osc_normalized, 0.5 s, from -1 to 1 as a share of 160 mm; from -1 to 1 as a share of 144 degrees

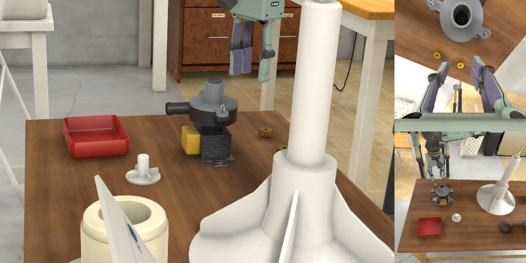R 616 -19 802, 0 0 -100, 24 -97 0, 47. Camera 1211 951 1106, -42 -83 -35, -90 44 4

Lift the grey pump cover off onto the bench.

[0.460, 0.103, 0.035, -0.002, 0.000, -0.161, 0.22]
